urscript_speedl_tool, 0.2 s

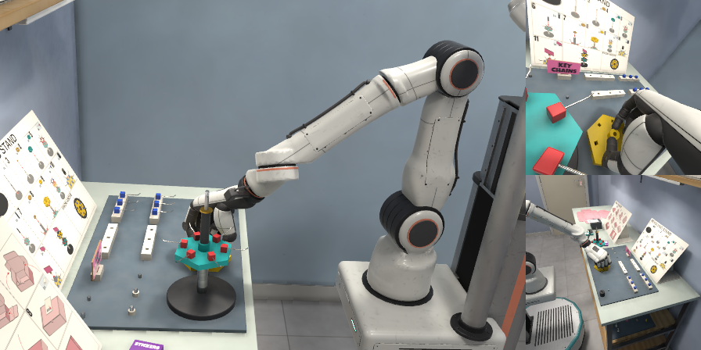R -74 696 1117, -11 99 -13, -75 0 66, 7, tips 24 45 154, 26 84 156, 9 62 100, -14 57 90, -30 56 80. Base. Camera 721, 4 40 92, 100 -9 0

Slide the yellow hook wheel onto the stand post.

speedl(in_tool([0.005, 0.020, -0.064, 0.03, 0.02, 0.05]), a=5)
rq_move(255)
set_thumb([0.001, 0.008, -0.002])
set_index([0.001, -0.005, 0.002])
set_middle([0.000, 0.001, -0.012])
set_ring([0.000, 0.000, -0.010])
set_little([0.000, 0.001, -0.008])
set_base([0.000, 0.000, 0.00])
